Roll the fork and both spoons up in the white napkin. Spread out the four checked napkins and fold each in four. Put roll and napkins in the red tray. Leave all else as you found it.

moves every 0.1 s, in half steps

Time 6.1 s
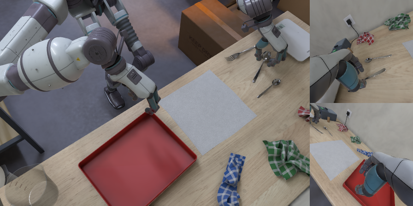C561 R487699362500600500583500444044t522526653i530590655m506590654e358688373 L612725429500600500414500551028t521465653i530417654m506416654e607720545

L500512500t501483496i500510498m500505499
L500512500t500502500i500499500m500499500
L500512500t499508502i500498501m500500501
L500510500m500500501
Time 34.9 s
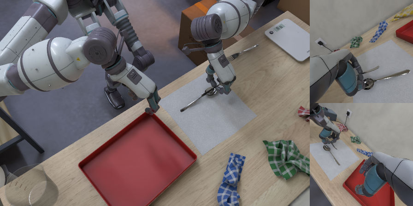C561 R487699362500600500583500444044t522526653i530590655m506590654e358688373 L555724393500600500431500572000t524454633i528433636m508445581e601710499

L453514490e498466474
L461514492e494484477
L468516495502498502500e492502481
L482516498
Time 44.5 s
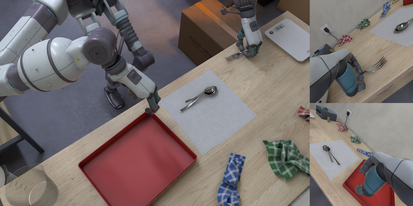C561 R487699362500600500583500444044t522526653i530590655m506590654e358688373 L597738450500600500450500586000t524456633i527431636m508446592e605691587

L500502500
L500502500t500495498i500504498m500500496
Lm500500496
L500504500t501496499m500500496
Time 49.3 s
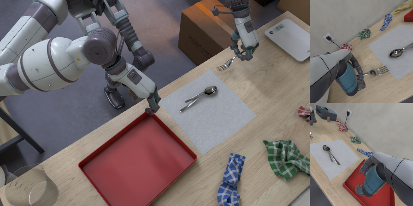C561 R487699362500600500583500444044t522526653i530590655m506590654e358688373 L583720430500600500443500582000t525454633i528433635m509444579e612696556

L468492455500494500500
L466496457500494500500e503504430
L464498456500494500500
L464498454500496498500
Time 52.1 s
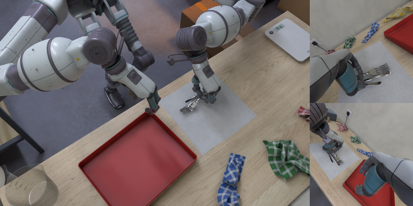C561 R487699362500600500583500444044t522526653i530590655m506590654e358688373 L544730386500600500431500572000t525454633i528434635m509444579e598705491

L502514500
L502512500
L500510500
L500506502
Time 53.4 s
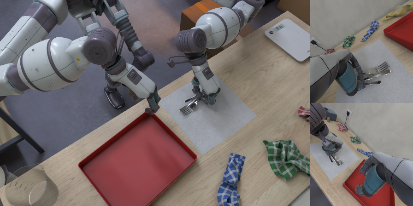C561 R487699362500600500583500444044t522526653i530590655m506590654e358688373 L544733387500600500431500572000t525454633i528433635m509444579e599707492

hold
Lt500502500i500498500
Lt500502500i500498500
Lt500505500i499494500m500500501
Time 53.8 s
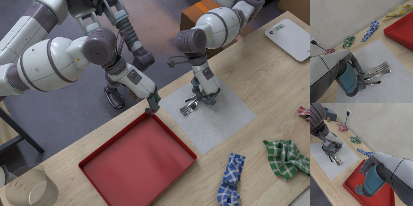C561 R487699362500600500583500444044t522526653i530590655m506590654e358688373 L544733387500600500431500572000t525456633i528431635m509444579e599707492

Lt500506500i499490500m500501506
Lt499504500i498490499m500502509
Li499492499m500501509
Li500499500m500500507
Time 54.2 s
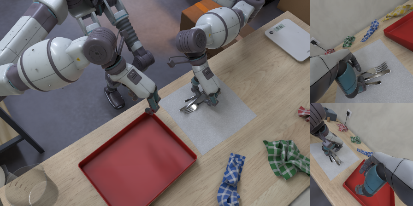C561 R487699362500600500583500444044t522526653i530590655m506590654e358688373 L544733387500600500431500572008t524461633i526420635m509446589e599707492

Li500503501
hold
Lm500500501
Lm500500501
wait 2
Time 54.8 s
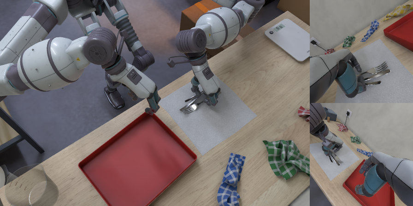C561 R487699362500600500583500444044t522526653i530590655m506590654e358688373 L544733387500600500431500572006t524461633i526423636m509446593e599707492

R500500502500498500500 L500490500
R500502502500496500500 L500478500e503482494
R502504504500494500500 L500468500
R501504506500494500500 L500468500
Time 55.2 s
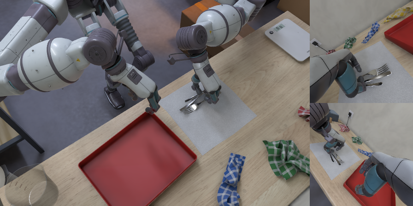C561 R487700363500600500584500446044t522526653i530590655m506590654e358688373 L544728387500600500431500572006t524461633i526423636m509446593e599705491

R501504506500492500500 L500470500
R501506506500490500500 L502474500500502500500
R503508508500488500500 L504480504500506500500
R505508511500488500500 L507486511500512500500
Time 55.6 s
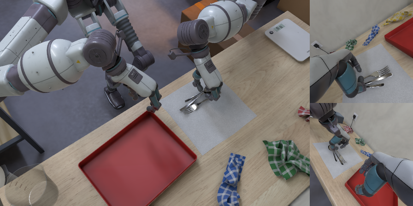C561 R487701364500600500588500453044t522526653i530590655m506590654e358689373 L544723387500600500433500574006t524461633i526423636m509446593e599702491

R509510513500484500500 L510488519500518500500
R511510513500482500500 L514488525500524500500
R511512515500480500500 L515488530500530500500e525492557
R511510515500480500500 L517488532500534500500e526490563
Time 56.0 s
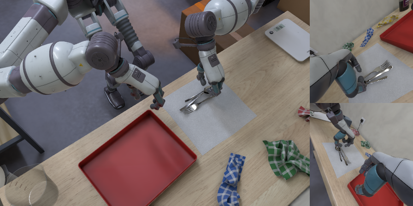C561 R489703367500600499594500465044t522526653i530590655m506590654e358691373 L547721392501600500448501585006t524461633i526423636m509446593e603701499

R510512517502480500500 L519488534500536500500e526494569
R510512517502478500500 L521490536502538502500e523498571
R511512515500478500500 L521492536502540502500e521500572
R511512513500480500500 L519494536500538502500e518498568
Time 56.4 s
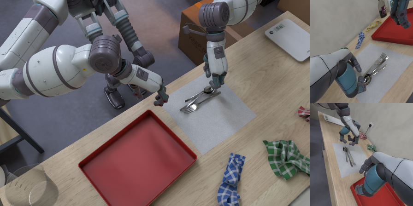C561 R492706371500600499598500480044t522526653i530590655m506590654e360692372 L551719400501600500474500597006t524461633i526423636m509446593e608700513

R511510513500482500500 L519494532500534502500
R511510513500484500500 L517494530500532502500
R507508511500486500500 L514496523500528502500
R505506509502490500500 L510498519500520500500
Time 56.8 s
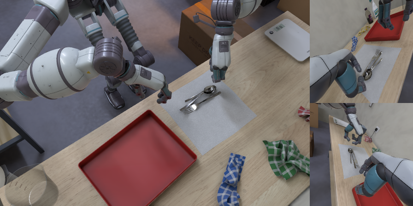C561 R494707373500600499600500491044t522526653i530590655m506590654e362694372 L554718405500600500495500600006t524461633i526423636m509446593e611700524

L507500511502512500500
hold
R500502500500500500500 L500500500500500502500
hold
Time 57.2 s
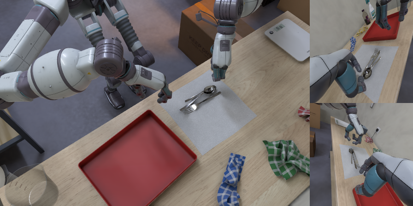C561 R494708373500600500600500492044t522526653i530590655m506590654e362694372 L555718406500600500499500600006t524461633i526423636m509446593e611700527

L500500500
hold
Lt501503505i499495507
Lt500517516i496479517
Lt500537520i496460518
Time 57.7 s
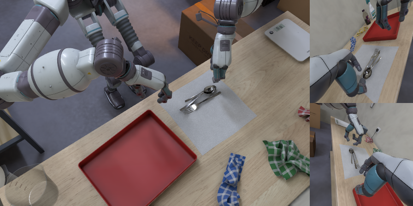C561 R494708374500600500600500492044t522526653i530590655m506590654e362694372 L555718406500600500498500600025t524472645i523408650m509446593e611700527

Lt498543513i497460509
Lt499533503i500472499
Lt498517497i500488497
Lt498507498
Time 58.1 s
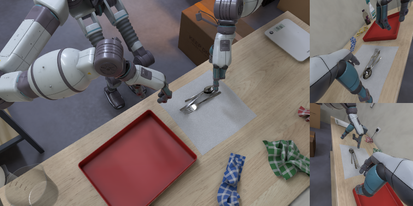C561 R494708374500600500600500492044t522526653i530590655m506590654e362694372 L555718406500600500498500600081t522511653i522374654m509446593e611700527

Lt499503499
hold
Rt500502500i500498500m500498500 Lt500494502i500502501
R502502502500496500500t500505500i500495500m500495500 L500502502500504500500t500490501i500506501
R504504502500494500500t500505500i500495500m500495500 L500502504500508500500t500488501i500509501
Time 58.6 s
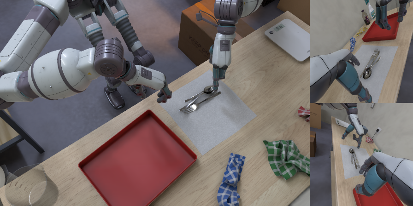C561 R494708374500600500600500494038t522529653i530587655m506587654e362695372 L555718407500600500500500600073t522506654i522378655m509446593e611700527

R506508505500492500500i500498500m500499500 L499504506500510500500t500489500i500510500
R507508507500490500500t500511498i500493499m500497499 L499504506500512500500t500490500i500509500
R507510509500488500500t499500500i500499500m499500500 L497504506500516500500t500490500i500509500
R507510509500488500500t500505499i500495499m500497500 L497504508500518500500t500489500i500510500
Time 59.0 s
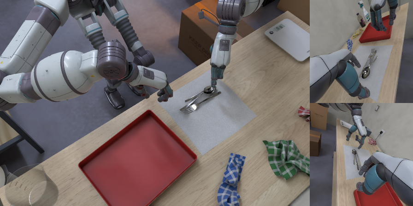C561 R496710375500600500600500502029t521535653i530583654m506584654e364696371 L554719408500600500510500599054t522493653i522391655m509446593e611700529

R509512509500488500500t500496501i500502501m500500501 L497506508500518500500t500489500i500511500
R509512509500486500500i500502500e508502497 L497506510500520500500t500490500i500510500
R511514509500484500500m500501500 L497506510500522500500t500491500i500510500
R511514511500484500500 L497506510500522500500t499491500i500510500
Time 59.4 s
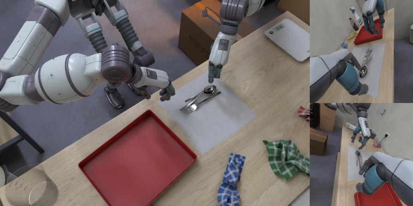C561 R498713377500600500599500512032t521532653i530584654m506584655e366697370 L554720410500600500525500597035t522480654i522404655m509446593e611701531

R511516513500482500500 L497508510502524500500t500491500i501511500
R511516513500482500500 L497508510502524502500t500491500i500506500e501498510
R511516511500482500500 L497506510500524502500t500496500i500506500
R513516511500482500500 L497506512500524500500t500497500i500504500
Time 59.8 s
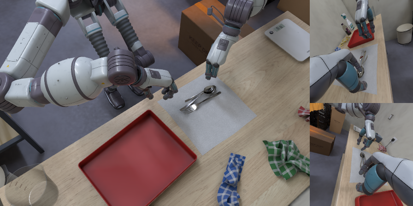C561 R500716380500600499597500525032t521532653i530584654m506584654e369699370 L553721412500600500542500591022t521471654i522413655m509446593e611701533

R513516513500482500500 L495508512500526500500t500499499
R513516513502482500500 L495508510500526500500t501491498i502509498m500500498
R511516511500482500500 L497506510502524500500t500498500i500501500m500500501
R511516511500482500500 L497506510502524500500t500497500i500504499m500500499
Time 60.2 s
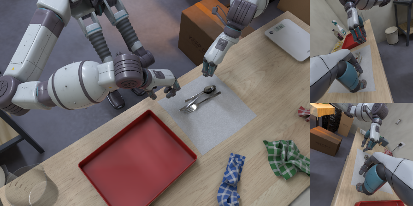C561 R502719382500600500593500536032t521532653i530584654m506584654e373702369 L552723414500600500556500583013t522466652i524420654m509446592e611703533

R511514513500484500500 L497506510500522502500t499502501i499496501m500500501
R511514511500484500500 L497508510500522502500
R511512511500484500500 L497506510502520500500
R509512511500486500500 L497506510502520500500
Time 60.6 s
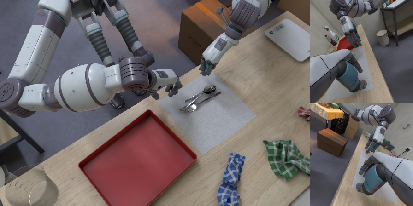C561 R505722385500600500587500549032t521532653i530584654m506584654e378704368 L551724416500600500570500571017t521468653i523416655m509446593e611705533

R507512509500488500500 L497504508500518500500
R507510507500488500500 L497506508500518500500
R507508507500488500500 L497504506500516500500
R507508507500490500500 L498504504500512500500
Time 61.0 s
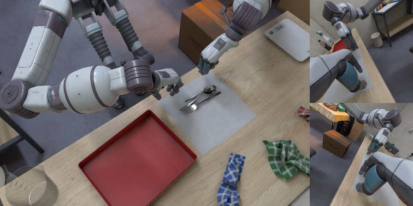C561 R506724386501600499583500556032t521532653i530584654m506584654e381706368 L551725418500600500578500562017t521468653i523416655m509446593e610706532

R505508507500494500500 L498502504502510500500
R504506504500496500500 L498502504502508500500
hold
R500500500500498500500
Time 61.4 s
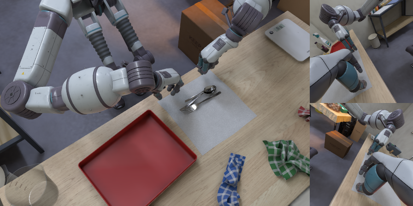C561 R507725387501600499581500558032t521532653i530584654m506584654e382707368 L551725418500600500581500559017t521468653i523416655m509446593e610706531

R500500500
hold
R500502500
R500508500 L500508500
R500516500 L500516498
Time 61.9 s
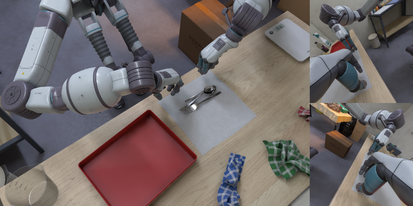C561 R507726387501600499581500559032t521532653i530584654m506584654e382707368 L551726418500600500581500559017t521468653i523416655m509446593e610707531

R502520498e496502502 L500522498e500502504
R502522498 L500522498
R500520500 L500520500
R498518500 L498518500
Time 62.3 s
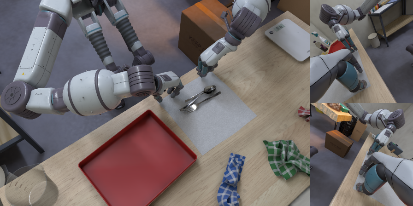C561 R507730387500600499581500559032t521532653i530584654m506584654e381709368 L551730418500600501581500559017t521468653i523416655m509446593e610708532

R500512500 L500514500
R500510500 L500510500
hold
hold
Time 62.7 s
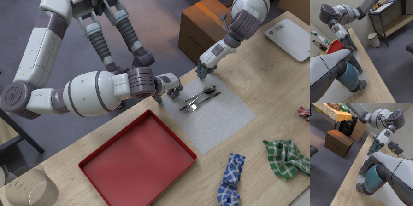C561 R507732387500600499581500559032t521532653i530584654m506584654e381709369 L551732418500600500581500559017t521468653i523416655m509446593e610709532

hold
L500502500
R500504500 L500504500
R500506500 L500506500
R500508500 L500506500
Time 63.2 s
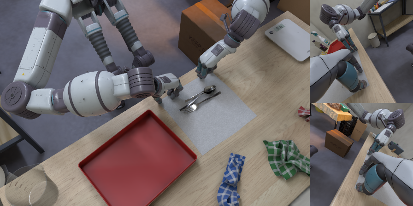C561 R507733387501600499581500559032t521532653i530584654m506584654e381710369 L550733418500600500581500559017t521468653i523416655m509446593e610709532

R500508498
Li500499500
Rt500499500 L500508500
R502506500502500500500
hold
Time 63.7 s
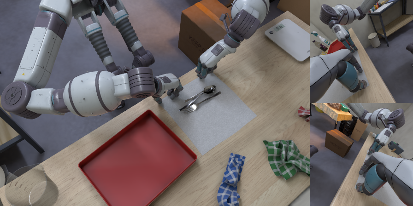C561 R507733387500600500581500558032t521532653i530584654m506584654e381710369 L550733418500600500581500559017t521468653i523416655m509446593e610709532

Rt500499500 L500506500t501500500i500499500
R500506498
Ri500499501
Li500499500
hold
Li500499500
Lt501501500
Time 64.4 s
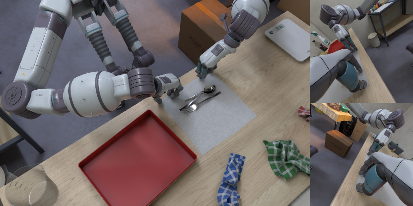C561 R507733387501600500581500559032t521531653i530583655m506584654e381710369 L551733418500600500581500559017t521468653i523416655m509446593e610709532

Ri501501500
R500508500t500503500i500495499m500496500 Lt500496500i500502500
R502506500t500505500i500493499m500495500 L498508498t500495500i500503500
R504506502i500494500m500495500 L496508496
R506506503t500505500i500496500m500495500 L494506495t500495500i500504500
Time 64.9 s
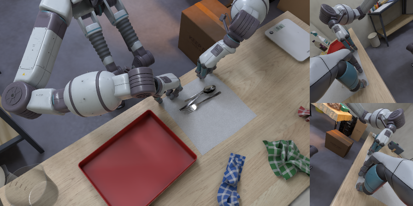C561 R507733387500600500581500558024t521534653i530577655m506579655e381710369 L550733418500600500581500559013t521466653i523418654m509446593e610709532

R508506503t500505500i500496500m500495500 L494506495t500495500
R508508505t500506500i500495500m500495500 L494508495t500495500i500504501
R508506505t500507500i500495500m500495500 Lt500494499i500504500
Rt500508499i500495500m500495500 L496508496t500493499i500505500
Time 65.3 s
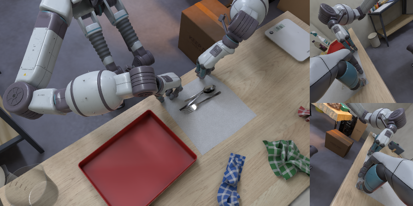C561 R509733388500600499581500558014t521538654i530572655m506573655e383710368 L549733417500600500581500559005t521460653i524423655m509446593e610709531

R506508503t501508499i500495500m500495500 L496506498t500495500i500505500
R508508505t500508499i500495500m500495500 L496506498t500496500
R508506505i500494500m500495500 L496508498t500496500i500505500
R506506505t500506500i500494500m500495500 L496508498t500495500i501505500
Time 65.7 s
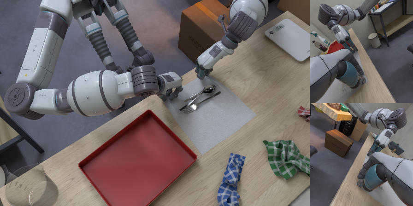C561 R510733389500600500581500558001t521545653i530565655m506566655e384710368 L548733416499600500581500559000t521455653i524429655m509446593e609709530

R504506502t500505500i500494500m500494500 L496508498t500495500i501505500
Rt500506500i500496499m500495500 Lt500495500i501506500
Rt501508499 L500506500t500495500i501505500
Rt501509499 Lt500495500i501506499
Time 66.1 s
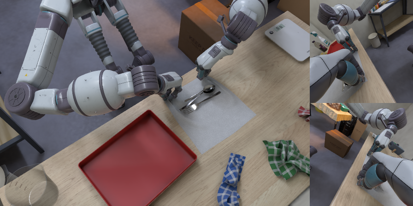C561 R510733389500600499581500558000t521546655i530563655m506561655e384710368 L548733416500600500581500559000t521450654i525434655m509446593e609710529

Ri500499500 Lt500494500
Rt502517494i499490496m500495497 L500508500t501492497i501508497
Rt503529488i498481492m501491495 Lt503478492i504521492m500500497
Rt505538482i498476488m501488493 Lt504466485i506533484m500501496
